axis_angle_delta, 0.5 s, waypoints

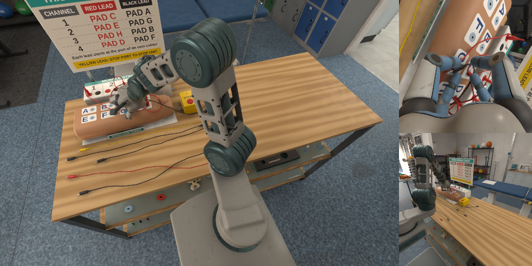R 617 267 943, 51 39 -76, 86 -23 46, 33, tips 0 -25 157, 27 0 157, 0 27 158, -26 0 157. Base. Head -18 56. Camera 7 141 1527, 53 -17 -83, -31 -95 0

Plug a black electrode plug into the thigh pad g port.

position: 0.0 -0.1 -0.7; rotation: 0.13 0.35 0.93 0.4; gripper: 1.7; thumb: 0.0 0.8 -0.1; index: -0.9 0.0 -0.1; middle: 0.0 -1.0 -0.2; ring: 0.8 0.0 -0.1
base: 0.0 0.0 0.0
head: 0.1 0.0
